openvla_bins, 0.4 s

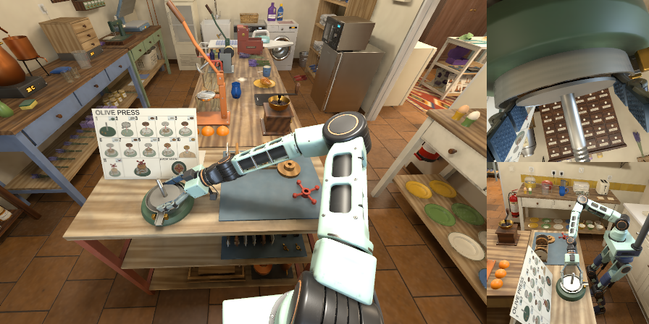R -291 123 732, -87 36 33, 2 69 -72, 105. Base. Camera 657, 0 -72 -70

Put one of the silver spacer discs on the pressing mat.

128 130 130 127 128 128 213 128 128 128
